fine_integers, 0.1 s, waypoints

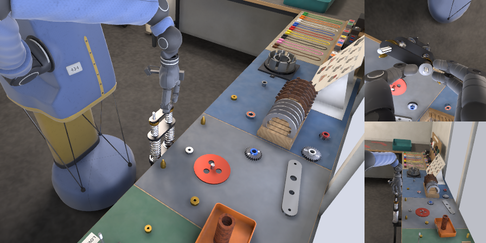R 641 -23 140, 0 0 -100, -40 92 0, 31, tips 0 -27 159, 15 26 160, -15 26 160. Base. Camera 1088 -664 782, -38 63 -68, 84 54 3
64067,-2290,13975,6390,-30715,-7,3090,0,-2747,15858,1517,2577,16018,-1517,2607,16031,0,0,0

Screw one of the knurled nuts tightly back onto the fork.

64047,-2320,13989,12383,-28818,-17,3097,0,-2735,15860,1517,2501,16017,-1517,2678,16023,-42,12,-5
